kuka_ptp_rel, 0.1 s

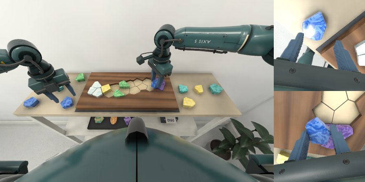R joints 99 29 -100 98 -83 83 -48, 460 -94 74, 0 0 -100, 90 43 0, 41. L joints 90 74 -90 120 -90 90 79, 377 323 63, 0 0 -100, 55 -83 0, 60. Torso joints 349. Base. Head 0 50. Camera 106 0 422, 64 0 -77, 0 -100 0

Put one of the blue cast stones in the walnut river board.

R: PTP_REL {A1 -0.32, A2 -1.37, A3 0.03, A4 -1.33, A5 0.07, A6 0.30, A7 -1.86}
R: GRIP(33.3)
L: PTP_REL {A1 -0.26, A2 0.68, A3 -0.07, A4 0.22, A5 -0.28, A6 -0.35, A7 1.02}
